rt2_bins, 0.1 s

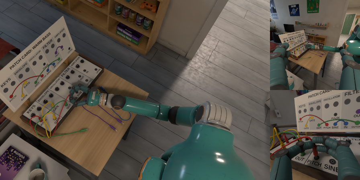R 608 -255 87, 98 22 0, 22 -97 -8, 0, tips 0 -11 129, 12 2 130, -12 9 130. L 326 207 350, 28 -96 -7, -96 -28 -2, 126, tips 0 75 145, 12 -74 147, -12 -74 147. Base. Camera 286 175 1071, 3 -51 -86, -93 -33 15

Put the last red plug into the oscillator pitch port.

0 128 128 127 128 128 128 255 128 128 128 128 128 128 128 128 128 128 128 128 128 128 128 0 128 128 128 128 128 128 128 128 128 128 128 128
